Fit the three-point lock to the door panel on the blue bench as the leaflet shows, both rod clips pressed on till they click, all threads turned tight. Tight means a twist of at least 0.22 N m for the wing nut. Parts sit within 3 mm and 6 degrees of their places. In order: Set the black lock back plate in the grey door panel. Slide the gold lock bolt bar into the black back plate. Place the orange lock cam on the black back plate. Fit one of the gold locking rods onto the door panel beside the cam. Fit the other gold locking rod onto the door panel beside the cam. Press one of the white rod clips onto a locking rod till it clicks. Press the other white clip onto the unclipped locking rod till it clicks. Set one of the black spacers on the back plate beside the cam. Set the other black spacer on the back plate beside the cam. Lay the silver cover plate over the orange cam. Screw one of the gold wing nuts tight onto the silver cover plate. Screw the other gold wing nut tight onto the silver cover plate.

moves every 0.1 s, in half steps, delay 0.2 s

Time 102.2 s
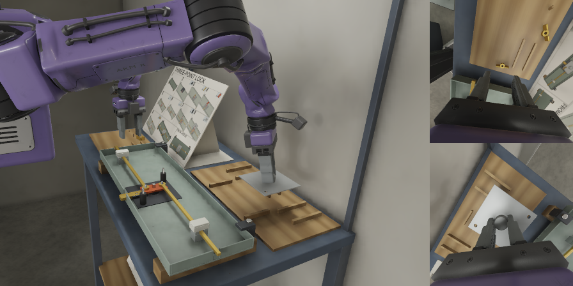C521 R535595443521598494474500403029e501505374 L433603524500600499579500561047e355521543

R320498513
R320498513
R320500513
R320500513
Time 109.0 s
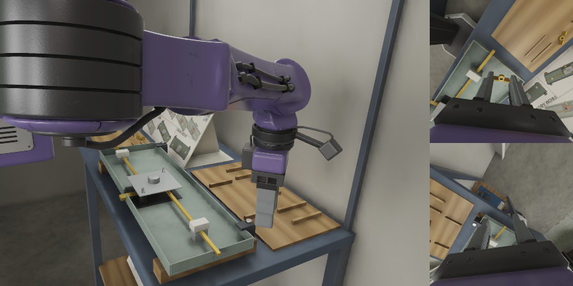C521 R528581376501600501473501404049e478510311 L439592506500600501544499590035e365514543

L552500330497400499500e675444436
L552500330497400499500e671448414
L552500330497400499500e661452396
L553500328497400499500e650456377
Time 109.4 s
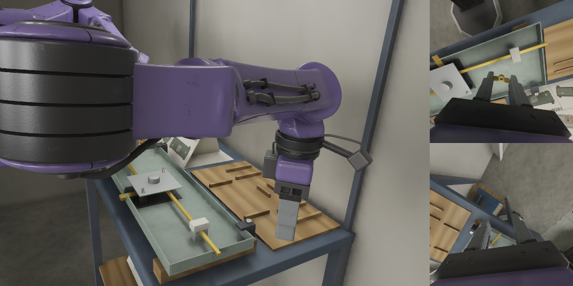C521 R534581370500600501474501404049e477515309 L447591480500600501492499600035e392505538

L553502328497400499500e635462363
L551510335497404499500e619474358
L545518347497410499500e598486361
L536524378497428499500e573498384
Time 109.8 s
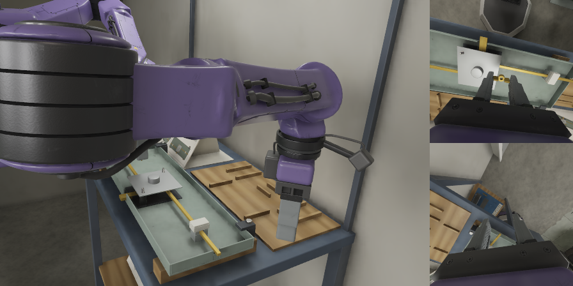C521 R534581369500600500474500404049e477515309 L456591454499600501442499581035e416497520

L527526411497448497500e549504414
L516520448497470499500e527504449
Le514506474
L503504490499494498500
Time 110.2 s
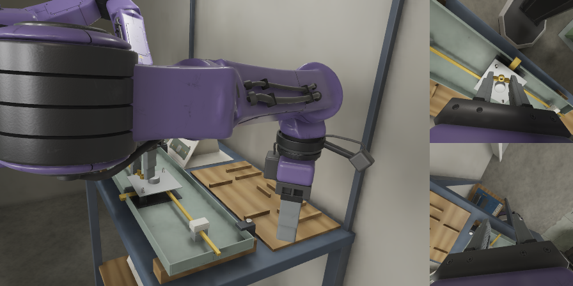C521 R534581369500600500473500404049e477515309 L462594435499600500416499554035e430496501

L501502497
hold
hold
hold
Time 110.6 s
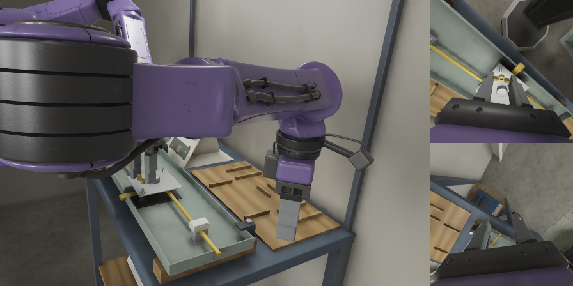C521 R534581369500600500473500404049e477515309 L462595433500600500414500550035e432496498

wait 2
L499500498
L500502494
L499506490
L498508488
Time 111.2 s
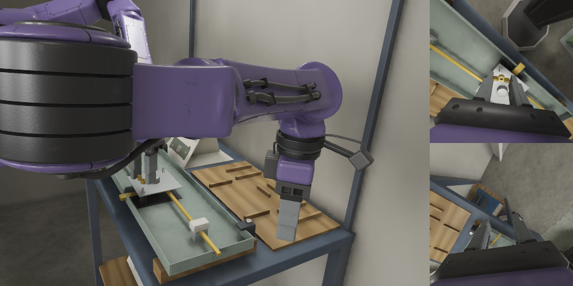C521 R534581369500600500473500404049e477515309 L462596433500600500414500551035e432496498

hold
hold
L499506498
L500510500
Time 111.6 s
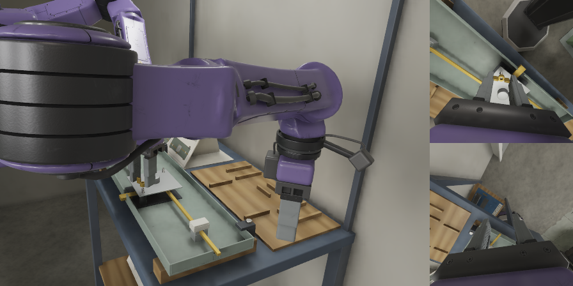C521 R534581369500600500473500404049e477515309 L462597432500600500414500551035e432496496

L500514500
L500514500
L500514500
L500512500
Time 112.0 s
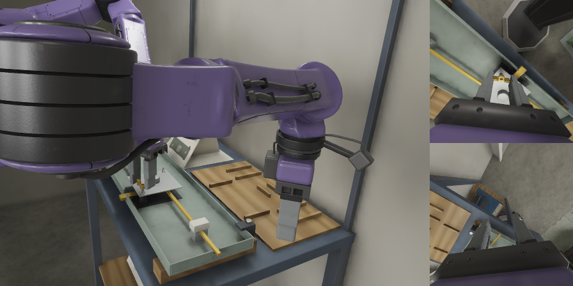C521 R534581369500600500473500404049e477515309 L462598432500600500414500551035e433497496

hold
hold
hold
L500500500500550500500e503526520
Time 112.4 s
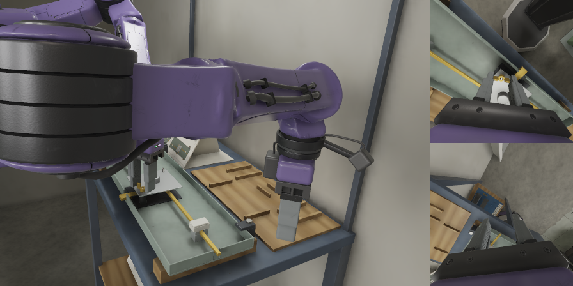C521 R534581369500600500473500404049e477515309 L462600432500600500414500551035e433498495

L500500500500598500500
L498500501500638500500e503556539
L498500501500654500500
L498500501500660500500e498560539
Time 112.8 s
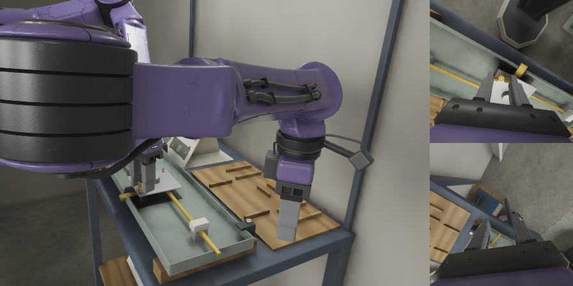C521 R534581369500600500473500404049e477515309 L462600432500600500432500573035e434500497

L499500503500662500500
L499500503500664500500e496564533
L499500503500664500500
L501500502500664500500e495558527
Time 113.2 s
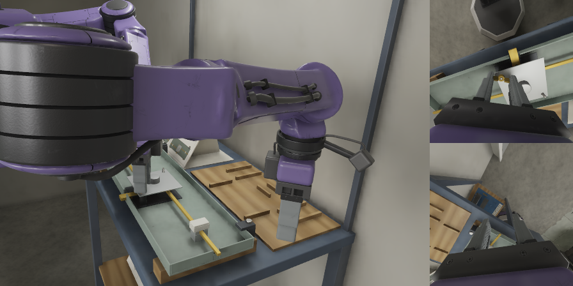C521 R534581369500600500473500404049e477515309 L462600432500600500512500599035e434509502

L501500502500664500500
L501500502500664500500e494554519
L501500502500664500500
L501500502500664500500e492556513
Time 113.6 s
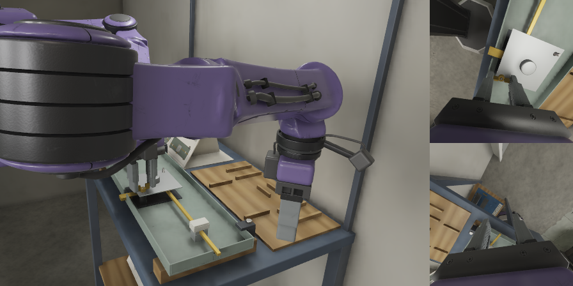C521 R534581369500600500473500404049e477515309 L462600432500600500585500553035e433518506

Re500502500 L501500502499664498500
L503500501497664499500
L503500501500656500500e492546507
L503500501500614500500
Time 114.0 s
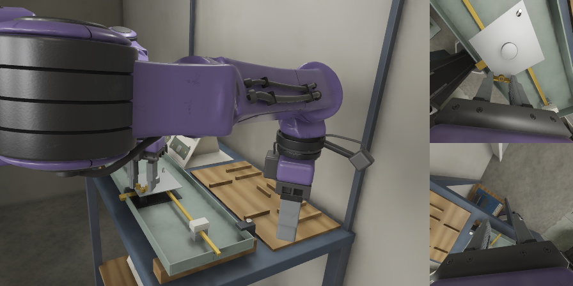C521 R534581369500600500473500404049e477514309 L462600432500600500595500468035e432526508

L503500501500568500510
hold
hold
hold
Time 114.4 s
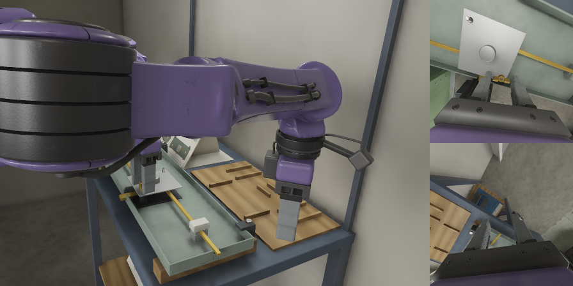C521 R534580369500600500473500404049e477515309 L463600432500600500560500420045e431532509

hold
hold
hold
hold
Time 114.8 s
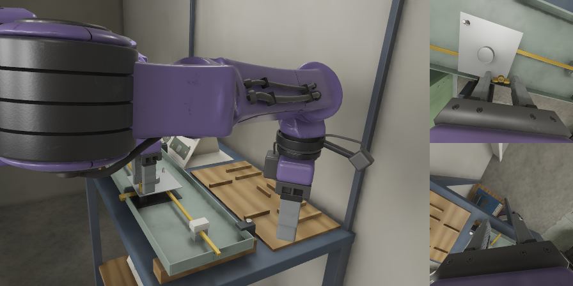C521 R534581369500600500473500404049e477514309 L463600432499600500558500419045e431532509

L498500501500468500500
L498498501500436500500e503480501
L498498501500412500500
L500500500500402500500e504474499
L501500502500400500500
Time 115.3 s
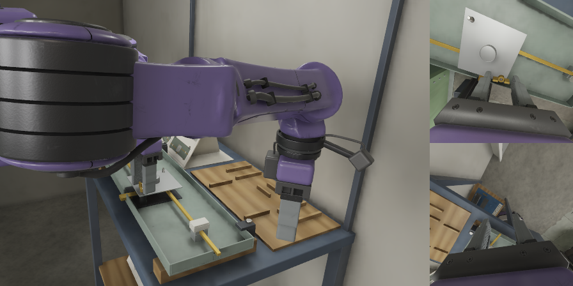C521 R534581369500600500473500404049e477515309 L463600432500600500568500427045e431531509

L497500499500404500500e504476494
L482498485500428500500
L464498470
L457498466
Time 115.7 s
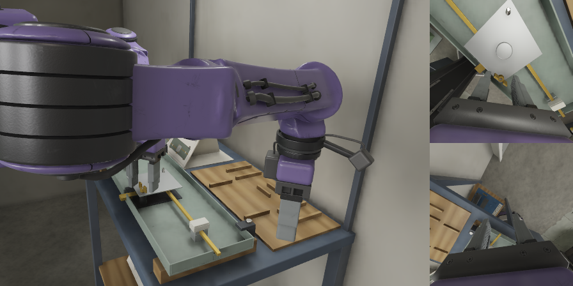C521 R534581369500600500473500404049e477515309 L462600432500600499596500471045e432527508

L457500472
L458500489
L461500509e491500516
L465500529e482500534
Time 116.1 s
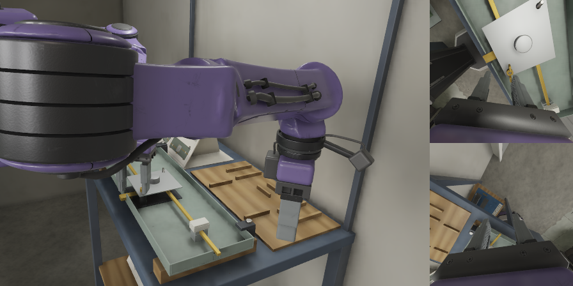C521 R534581369500600500473500404049e477515309 L457600428500600500599500489045e434524506

L475500544e474502543
L491500554e471500546
L507500557e472500543
L517500557e477498533
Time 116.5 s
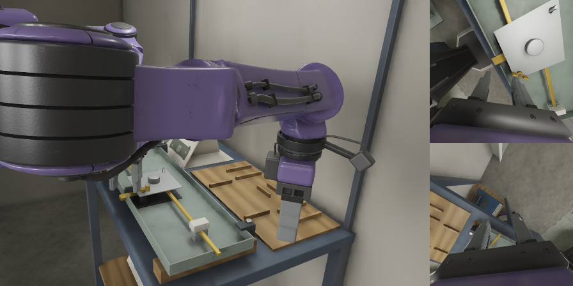C521 R534581369500600500473500404049e477515309 L452600430500600499599500489045e432524509

L531500540e487500517
L536500513e500506500
L539500489
L532500470
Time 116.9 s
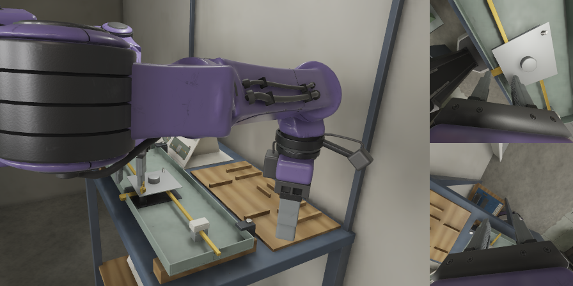C521 R534580370500600500473500404049e477515309 L454600438500600499599500489044e428524515

L524500458
L506500449
L491500444
L476500449e519500468
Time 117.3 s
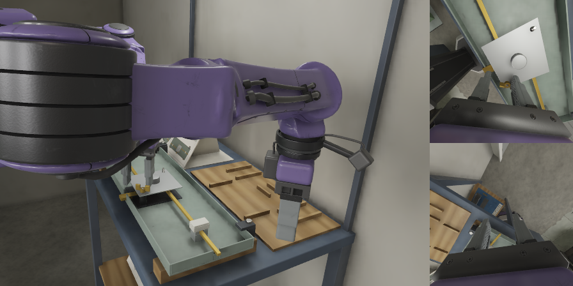C521 R534581369500600500474500404049e477515309 L459600435500600500599500489044e430524511

L467500465e510500480
L464500487e500504500
L463500510
L467500528
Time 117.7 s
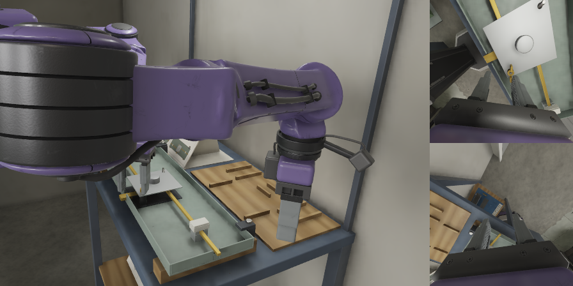C521 R534581369500600500473500404049e477515309 L457600427500600500599500489045e434524506

L475500544
L491500554
L507500559
L517500557e477500533
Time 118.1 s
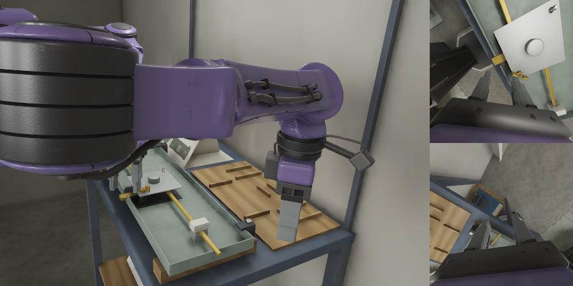C521 R534581369500600500473500404049e477515309 L452600430500600499599500489045e432524509

L529500541e487506517
L534502512
L537500490
L532500470
